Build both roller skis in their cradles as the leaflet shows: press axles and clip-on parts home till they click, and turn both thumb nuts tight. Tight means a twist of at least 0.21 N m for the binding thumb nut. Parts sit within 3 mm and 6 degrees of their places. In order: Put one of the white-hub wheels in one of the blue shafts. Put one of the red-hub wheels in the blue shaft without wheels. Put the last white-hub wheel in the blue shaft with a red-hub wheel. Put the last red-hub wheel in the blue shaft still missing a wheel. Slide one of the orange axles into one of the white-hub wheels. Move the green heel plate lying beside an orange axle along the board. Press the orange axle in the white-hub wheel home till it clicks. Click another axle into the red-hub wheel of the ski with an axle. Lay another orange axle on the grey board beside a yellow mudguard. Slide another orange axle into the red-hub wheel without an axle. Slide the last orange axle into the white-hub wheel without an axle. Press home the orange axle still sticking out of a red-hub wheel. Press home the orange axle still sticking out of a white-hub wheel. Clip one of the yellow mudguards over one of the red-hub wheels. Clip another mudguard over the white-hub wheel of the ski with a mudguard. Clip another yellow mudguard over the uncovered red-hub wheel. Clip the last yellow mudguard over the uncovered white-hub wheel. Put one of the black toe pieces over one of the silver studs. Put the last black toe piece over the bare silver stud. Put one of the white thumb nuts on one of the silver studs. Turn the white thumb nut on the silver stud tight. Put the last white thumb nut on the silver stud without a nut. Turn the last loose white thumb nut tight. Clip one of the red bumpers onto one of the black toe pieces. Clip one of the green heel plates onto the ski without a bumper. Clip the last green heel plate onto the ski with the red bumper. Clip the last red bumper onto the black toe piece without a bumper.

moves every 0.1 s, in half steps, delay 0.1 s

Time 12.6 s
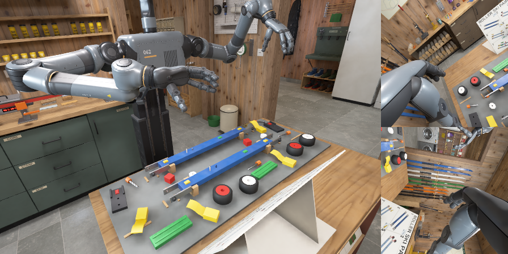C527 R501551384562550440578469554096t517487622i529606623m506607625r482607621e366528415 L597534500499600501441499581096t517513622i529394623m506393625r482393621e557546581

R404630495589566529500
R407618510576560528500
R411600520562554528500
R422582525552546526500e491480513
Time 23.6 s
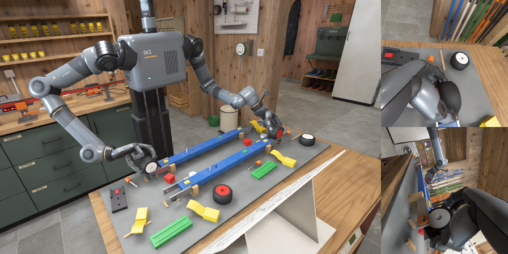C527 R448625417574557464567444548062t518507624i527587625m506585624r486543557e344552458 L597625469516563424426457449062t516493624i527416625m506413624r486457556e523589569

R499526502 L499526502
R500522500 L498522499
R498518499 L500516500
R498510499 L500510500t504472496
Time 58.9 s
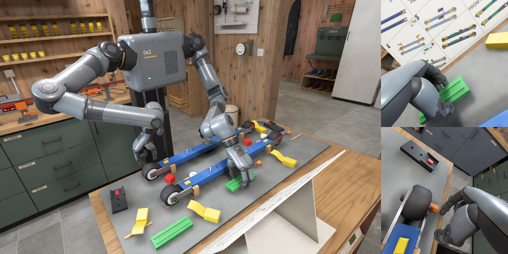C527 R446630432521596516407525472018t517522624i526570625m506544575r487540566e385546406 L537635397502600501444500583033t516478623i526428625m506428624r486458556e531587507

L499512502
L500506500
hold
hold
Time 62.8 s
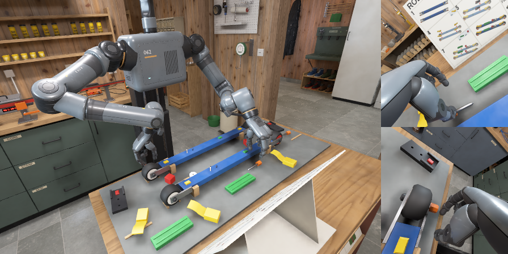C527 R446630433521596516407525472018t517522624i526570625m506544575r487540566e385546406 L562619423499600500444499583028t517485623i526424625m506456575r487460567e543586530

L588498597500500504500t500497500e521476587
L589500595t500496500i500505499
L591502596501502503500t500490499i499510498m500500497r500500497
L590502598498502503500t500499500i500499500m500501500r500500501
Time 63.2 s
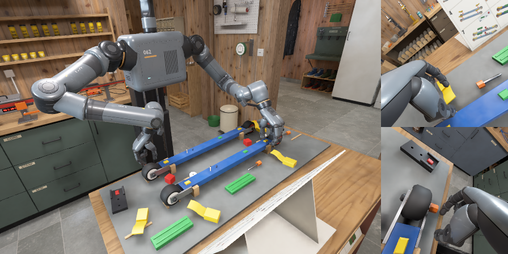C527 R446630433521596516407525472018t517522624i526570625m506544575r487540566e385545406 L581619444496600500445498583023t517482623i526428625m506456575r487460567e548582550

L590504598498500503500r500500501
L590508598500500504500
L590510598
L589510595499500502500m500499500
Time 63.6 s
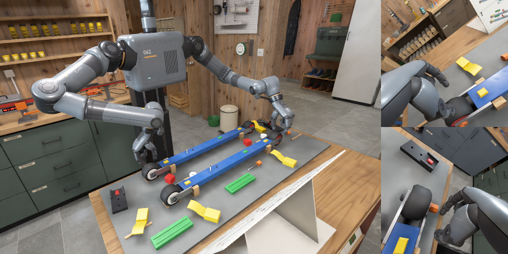C527 R446630433521596516407525472018t517522624i526570625m506544575r487540566e385545406 L601620465493600499446497584023t517481623i526426625m506457575r487460567e550574565

L589512595498500503500
L584512592
L572514576499500502500
L551520556
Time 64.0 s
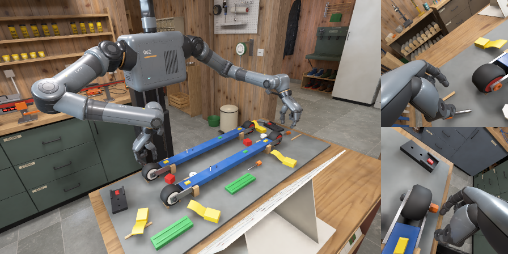C527 R446630433521596516407525472018t517522624i526570625m506544575r487540566e385545406 L619623484491600498446497584024t517482623i526426625m506456575r487460567e552566572

L527530529
L508538511502500501500
L500534500
L500522500
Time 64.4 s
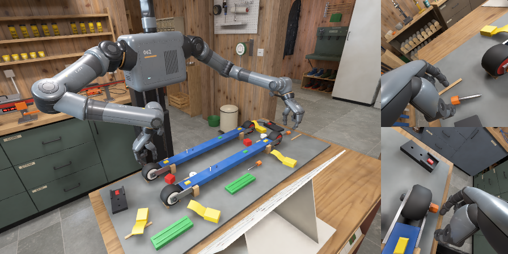C527 R446630433521596516407525472018t517522624i526570625m506544575r487540566e385545406 L624630490490599498446496584024t517482623i526426625m506456575r487460567e552566572

L500510500
hold
hold
L498502499t500499500i500501500
L499514502501498498500t500495500i500505500
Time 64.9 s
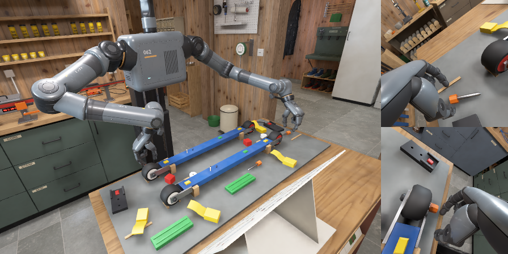C527 R446630433521596515407525472018t517522624i526570625m506544575r487540566e385545406 L625632490490599498446496584024t517482623i526426625m506456575r487460567e552567570

L499526502501494498500
L499530502t500495500i500505500
L500528500t500496500i500505500
L500520500t500496500i500505500
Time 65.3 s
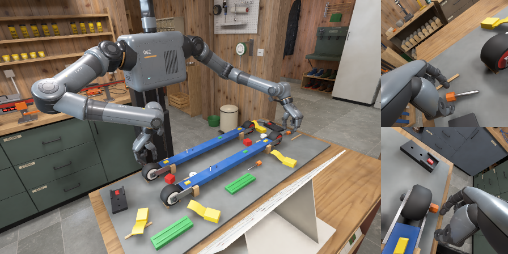C527 R446630433521596516407525472018t517522624i526570625m506544575r487540566e385545406 L624636490491600498444496583017t517477623i526431625m506456575r487460567e551569570

L500512500t500496500i500505500
Lt500496500i500505500
L499502502t500496500i500505500
Lt500496500i500506500
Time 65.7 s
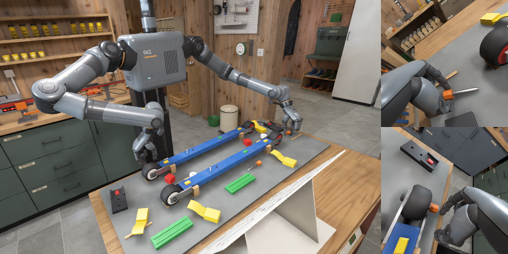C527 R446630433521596516407525472018t517522624i526570625m506544575r487540566e385545406 L625639490491600498444497583010t517473624i525436625m506456575r487460567e551570569

Lt500496500i500506500
Lt500498500i500504499
Lt501492498i499509497m500500498r500500498
Lt502486496i499514494m500500497r500500497
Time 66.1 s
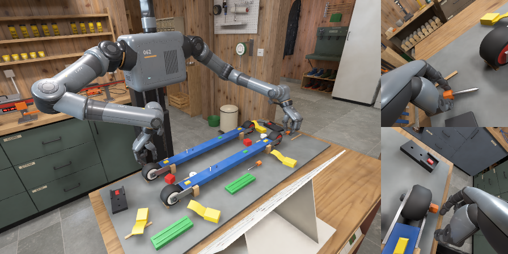C527 R446630433521596516407525472018t517522624i526570625m506544575r487540566e385545406 L624639490491600498444497583006t517471624i525440626m506456575r487460567e551570569

L500500500t502484495i499515494
L500492500t502483495i498517494m500500497r500500497
L500478500m500500497r500500497
L500456500t504484495m500500497r500500497
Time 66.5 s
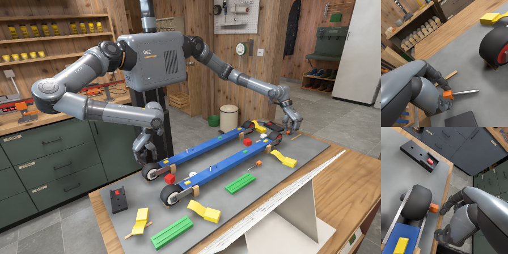C527 R446630433521596516407525472018t517522624i526570625m506544575r487540566e385545406 L624639490491600498444496583004t515469623i525441625m506456572r487460564e551570569

L498438499i499516493m500500497r500500497
L495430502500496500500
L484432507499488502500m500500497r500500497
L459446521498468503500
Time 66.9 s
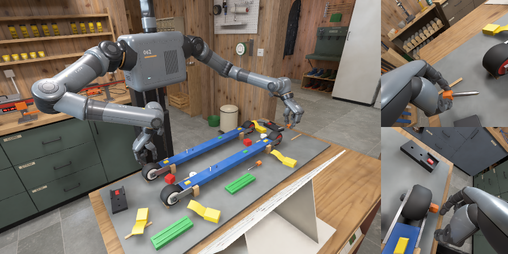C527 R446630433521596516407525472018t517522624i526570625m506544575r487540566e385545406 L624627490491600498443497582004t515469623i525441625m506456568r487460560e551566573

L431462533498448503500
L410476544498430503500t505484495m500500497r500499498
L399482550498420503500
L397490550496416503500
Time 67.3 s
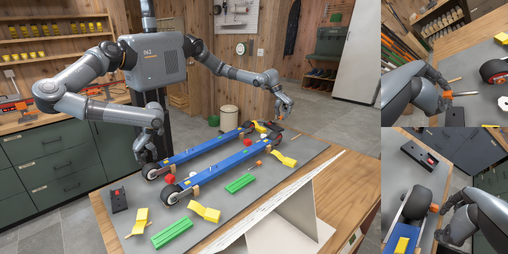C527 R447630433521596516407525472018t517522624i526570625m506544575r487540566e385545406 L611618497491599493418496557004t515469623i525441625m506456566r487460558e539568585

L395494549496416503500i499517493m500499499r500498499
L392500550496416503500
L394504551496416503500
L392510550495416502500
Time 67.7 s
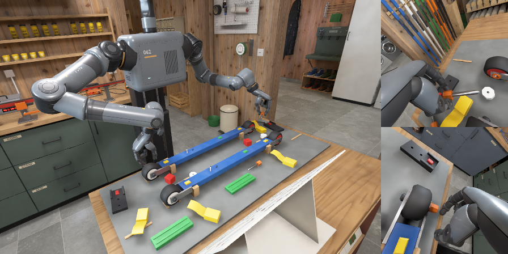C527 R446630433521596516407525472018t517522624i526570625m506544575r487540566e385545406 L589616508496599485400496499004t515469623i525441625m506455563r486457556e514578588

L393514548496416500500
L397518546497420501500e399512472
L404522541497428501500e412504474
L431534530499448502500e432500478
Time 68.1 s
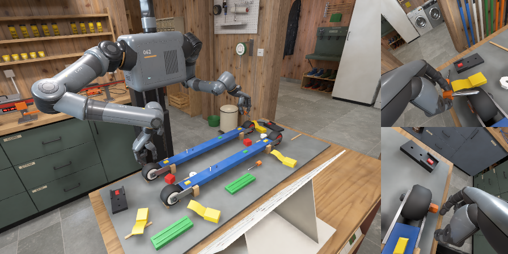C527 R446630433521596516407525472018t517522624i526570625m506544575r487540566e385545406 L568618518507598482419495442004t515469623i525441625m506455563r486457556e490582584

L458546518499468502500e459498487
L481554505499486502500e493496501
L495556502e506498506
L500544500502500501500t506484495e505500503
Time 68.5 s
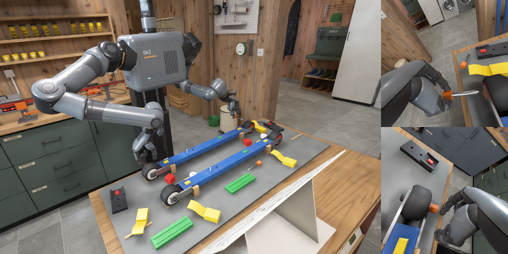C527 R446630433521596516407525472018t517522624i526570625m506544575r487540566e385546406 L558626523512598483438494422004t515469623i525441625m506455563r486457556e480582582

L500528500
L498512499
hold
hold
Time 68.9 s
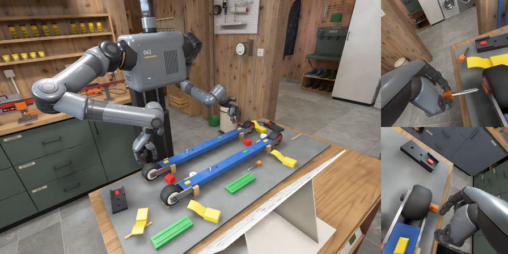C527 R446630433521596516407525472018t517522624i526570625m506544575r487540566e385546406 L558633523512598484438495422005t517469623i525441625m506455563r486457556e481582582

hold
L502500497501498503500
L504498493503498504500
R500500500 L506498490503498504500
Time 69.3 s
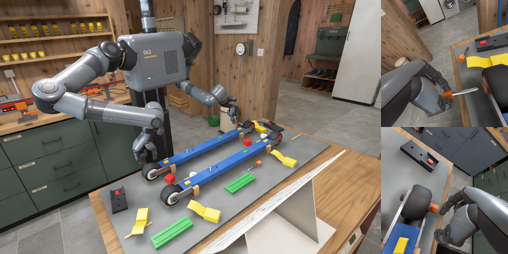C527 R446630433521596515407525472018t517522624i526570625m506544575r487540566e385546406 L558633522511598484438494422005t517469623i525441625m506455563r486457556e481582582

L506500490
L509500489
L508500490
hold
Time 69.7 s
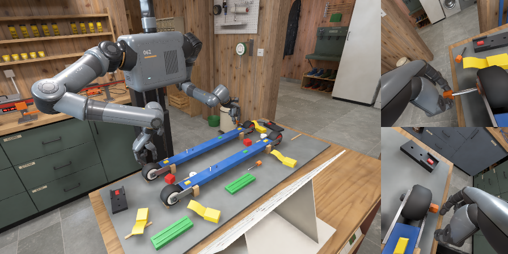C527 R446630433521596516407525472018t517522624i526570625m506544575r487540566e385546406 L559633520510598485439494421005t517469623i525441625m506455563r486457556e483585579

L501498498
hold
L500500500
L501500498
L508500490501502498500
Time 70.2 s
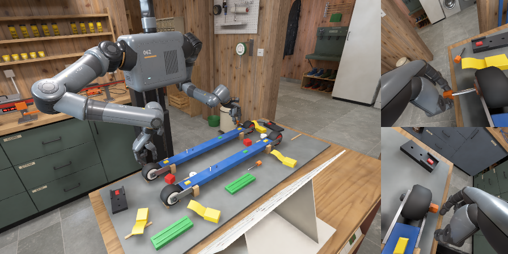C527 R446630433521596516407525472018t517522624i526570625m506544575r487540566e385546406 L560633520510598485439494421005t517469623i525441625m506455563r486457556e484586578

L512500482
L518500476
L520500472
L520498472
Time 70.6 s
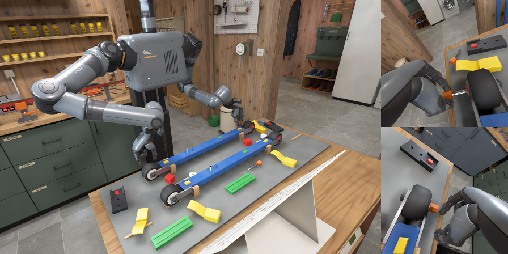C527 R446630433521596516407525472018t517522624i526570625m506544575r487540566e385546406 L563633516510598486438495422005t517469623i525441625m506455563r486457556e487588575

L519498474e527514481
L513500480
L509500487
hold
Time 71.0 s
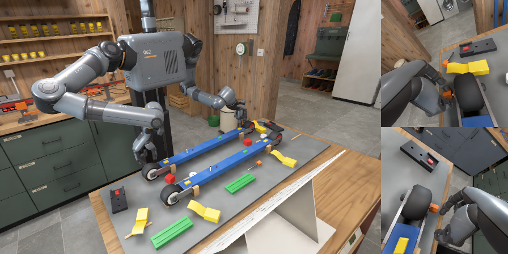C527 R446630433521596516407525472018t517522624i526570625m506544575r487540566e385545406 L566633511510598486438495422005t517469623i525441625m506455563r486457556e492591570

L501500498
Lt503484495
hold
Lt502488497i499513496
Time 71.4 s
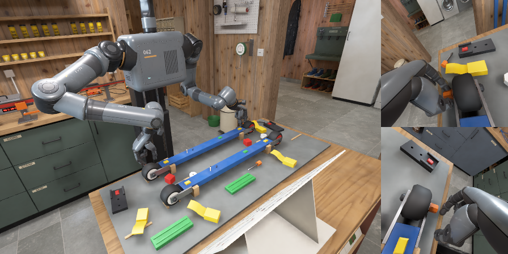C527 R446630433521596516407525472018t517522624i526570625m506544575r487540566e385545406 L566633510510598486438495422005t517469623i525441625m506455563r486457556e492592570

L501500498t501496499i500504499
Lt501501500i500499500
Lt501502500
L500500500t501502500i500499500
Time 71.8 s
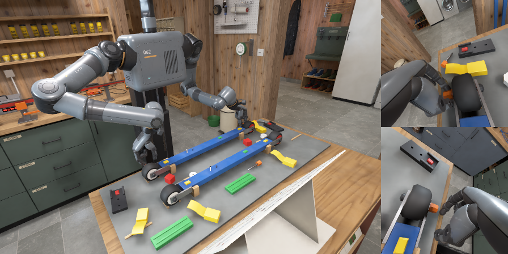C527 R446630433521596516407525472018t517522624i526570625m506544575r487540566e385545406 L566632510510598486438495422007t517470624i525439626m506455563r486457556e492592569

L499500502t500502500i500498500
L498500503t500505500i501493500m500501502r500501502
L494500506t500507500i501490499m500501505r500501505
L492500510t500505500i501493499m500500506r500501505
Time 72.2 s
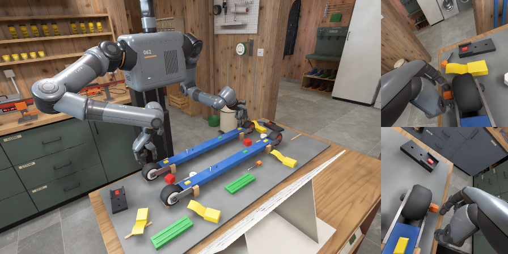C527 R446630433521596516407525472018t517522624i526570625m506544575r487540566e385545406 L566633510510598486438495422012t517474624i525435625m506455564r486458557e492591570

L483500514m500500506r500501505
L475498516498500499500m500500506r500501505
L467496502497500498500m500501505r500501505e479488518
L464496487497500498500e494492515
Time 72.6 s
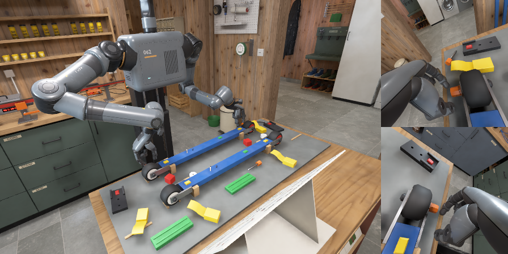C527 R446630433521596516407525472018t517522624i526570625m506544575r487540566e385545406 L562632513511598485438495422018t517478624i526430625m506456572r487459564e488589573

L479498484m500500502e506498506
L499500486
L509502484
L510502485
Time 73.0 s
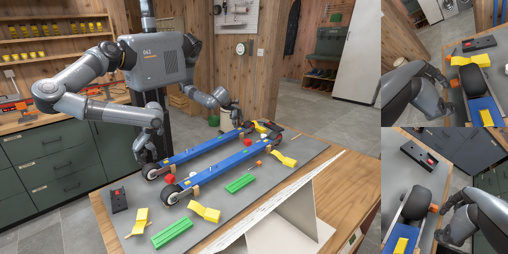C527 R446630433521596515407525472018t517522624i526570625m506544575r487540566e385545406 L559632510512598484438494422018t517478624i526430625m506456575r487459566e488589574

L512502482
L516504479
L516504479i500501501
L511502483
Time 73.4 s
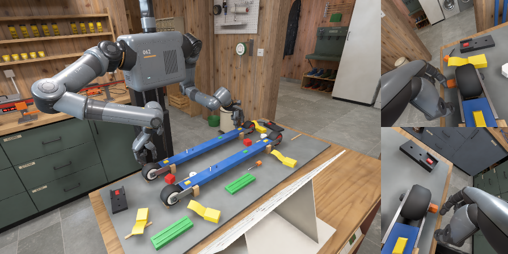C527 R446630433522596515408525471018t517522624i526570625m506544575r487540566e385545406 L560632508511598485439495421019t517478624i526429624m506456575r487459566e491591570

R505502496 L504502493
L496500503
L491500513
L488500518
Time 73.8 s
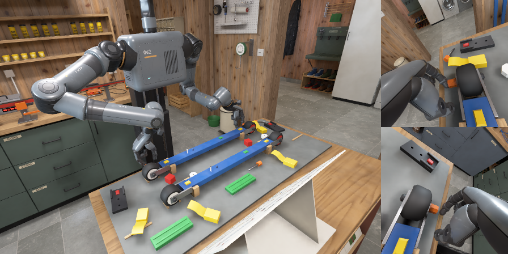C527 R446630433521596516407525472018t517522624i526570625m506544575r487540566e385545406 L560632508511598484438494421019t517478624i526429626m506456575r487459566e490591570

L490498515
hold
hold
R503500499 L502500501
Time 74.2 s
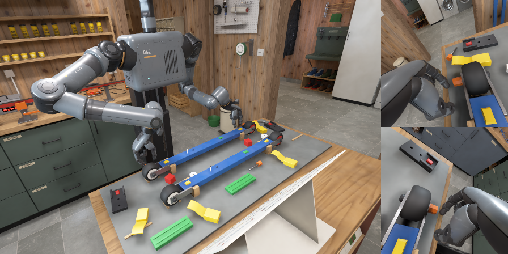C527 R446630433521596515407525472018t517522624i526570625m506544575r487540566e385545406 L558632510511598483438494422018t517478624i526430626m506456575r487459566e488589573

hold
L499492502
L499482502e507500504
L499468497
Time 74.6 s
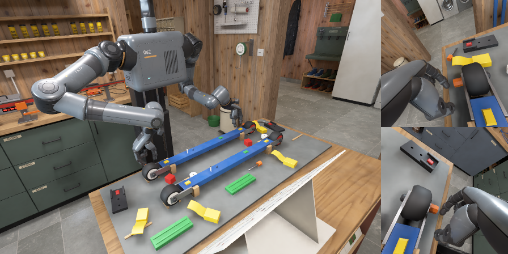C527 R446630433521596516407525472018t517522624i526570625m506544575r487540566e385546406 L559631510511598484438494422018t517478624i526430626m506456575r487459566e488589573

L500458496500504500500
L502460485502520501500
L505468475503536502500
L505472462503556502500e547488531
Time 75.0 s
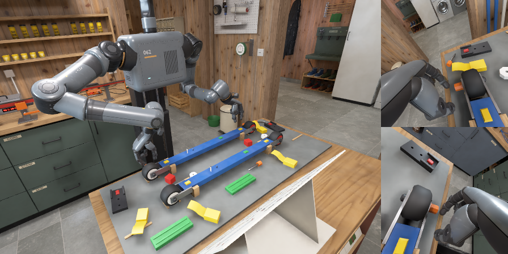C527 R446630433521596516407525472018t517522624i526570625m506544575r487540566e385546406 L559623508509598483431494428018t517478624i526430626m506456575r487459566e490589574

R500500500 L507474451506570501500e559482537
L507476447506578501500e565478536
L508476445506578501500e567476532
L506476444507578499500e570474527
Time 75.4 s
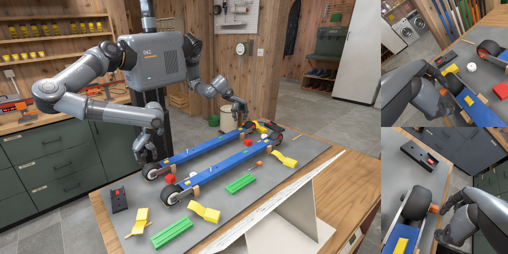C527 R446630433521596516407525472018t517522624i526570625m506544575r487540566e385546406 L559618498500599486404496472018t517478624i526430626m506456575r487459566e502586580

L507478442505580498500e571472521
L506482444505580498500e570470518
L506482444505580496500e573468513
L506484444505580496500e576464508
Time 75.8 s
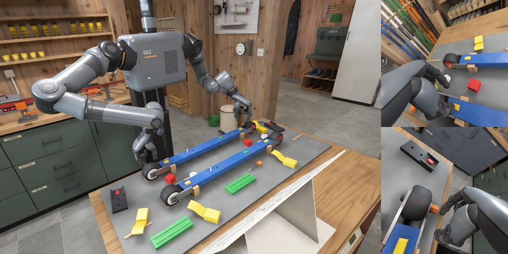C527 R446630433521596516407525472018t517522624i526570625m506544575r487540566e385546406 L560613486495600493404497529018t517478624i526430626m506456575r487459566e517581584

L506486444505580496500e578460500
L506488444503580495500e578456495
L504490443500580496500
L505492446500576496500
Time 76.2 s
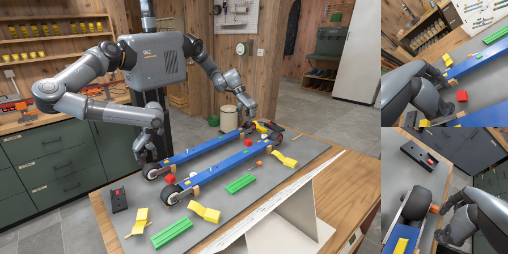C527 R446630433521596516407525472018t517522624i526570625m506544575r487540566e385545406 L561611475497600499437498578018t517478624i526430626m506456575r487459566e534572584

L507492451500570496500
L504494463499552497500
L502496476497532496500
L501498489498516499500
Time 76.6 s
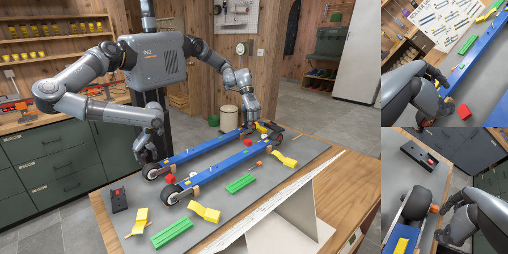C527 R447630433521596516407525472018t517522624i526570625m506544575r487540566e385546406 L562610466500600501477499597018t517478624i526430626m506456575r487459566e549563579

hold
hold
L500500500
hold
L499498497
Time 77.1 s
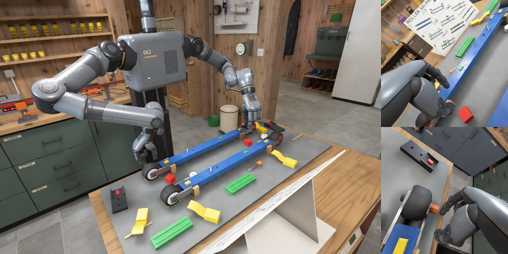C527 R446630433521596516407525472018t517522624i526570625m506544575r487540566e385546406 L562610465500600500481500598018t517478624i526430626m506456575r487459566e551562578

L498492495498502499500e514480499
L496484491e529460498
L494480490497504498500e537442495
L494476490e542426491
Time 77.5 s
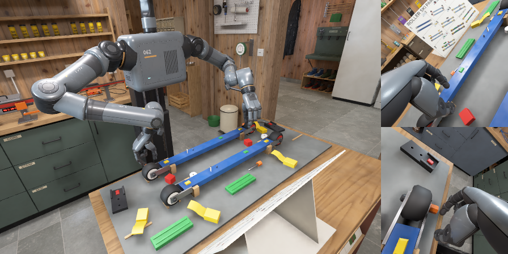C527 R446630433521596516407525472018t517522624i526570625m506544575r487540566e385546406 L562608464501600500482500598018t517478624i526430626m506456575r487459566e554558578

L495474493498504499500e542412491
L497472496500502500500e537404491
L500474504501500503500e528398490
L504476509501496503500e519400490
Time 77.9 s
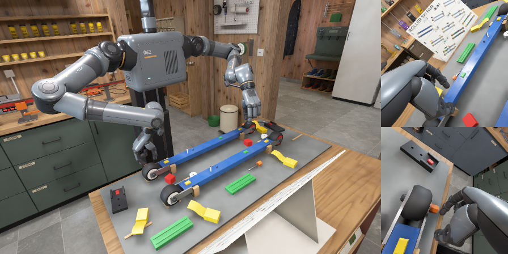C527 R446630433521596516407525472018t517522624i526570625m506544575r487540566e385546406 L561603462502600499484502599018t517478624i526430626m506456575r487459566e562540576

L508478511502496501500e509414491
L508482511502496501500e503432495
L506488510501496503500e498452495
L503494506e497478496
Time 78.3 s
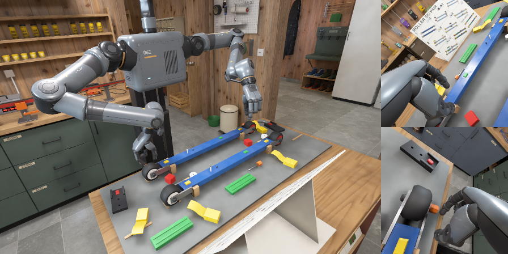C527 R446630433521596516407525472018t517522624i526570625m506544575r487540566e385546406 L562598464501600500482500598018t517478624i526430626m506456575r487459566e564522574

Le499490497
hold
hold
hold
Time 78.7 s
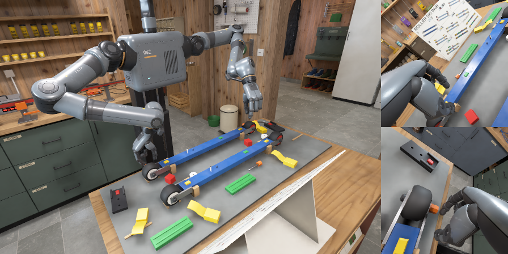C527 R446630433521596516407525472018t517522624i526570625m506544575r487540566e385546406 L563597465500600500481500598018t517478624i526430626m506456575r487459566e564518574

R500490500 L500496500
R500480500 L500498500
R500464500500498500500 L500526500501500498500
R501452498500496500500 L500554500
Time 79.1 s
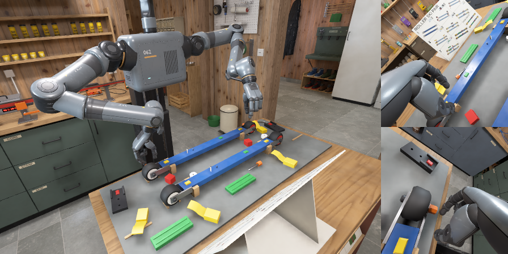C527 R446628433521596515407525472018t517522624i526570625m506544575r487540566e385545406 L563597465500600500481500598018t517478624i526430626m506456575r487459566e564518574

R505452491499484502500 L500546500
R509460480498468503500
R516468468495448504500 L502502501
R520472456493430505500
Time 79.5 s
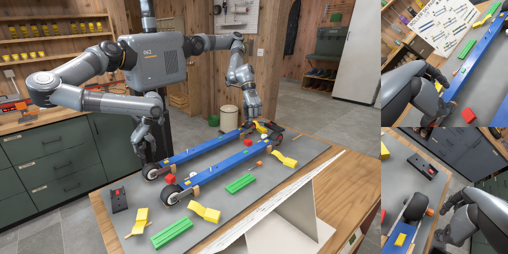C527 R447619431518597517411524460018t517522624i526570625m506544575r487540566e384539405 L563605465500600500481500598018t517478624i526430626m506456575r487459566e565528574

R520474452493422505500
R522474453492420502500
R522476453490418501500
R522478453490418501500
